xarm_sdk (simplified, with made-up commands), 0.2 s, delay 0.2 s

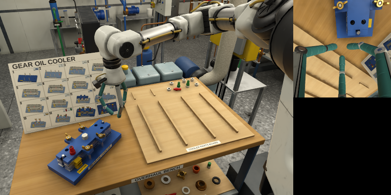R 430 -411 976, 0 -2 -100, 55 -84 1, 28, tips 0 -20 199, 17 10 199, -18 10 200. Base. Camera 244 213 1483, 9 -82 -56, -99 -12 1
arm.set_servo_cartesian([430.3, -410.9, 976.1, 179.2, 0.4, 33.2])
arm.set_gripper_position(136)
arm.move_thumb(0.0, -20.4, 199.5)
arm.move_index(17.2, 9.9, 199.4)
arm.move_middle(-18.1, 10.4, 199.6)
base.move(0.0, 0.0, 0.0)

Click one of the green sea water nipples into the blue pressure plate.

arm.set_servo_cartesian([357.5, -524.3, 976.7, 179.3, 0.4, 33.2])
arm.move_index(17.4, 9.6, 199.2)
arm.move_middle(-18.1, 10.5, 199.6)
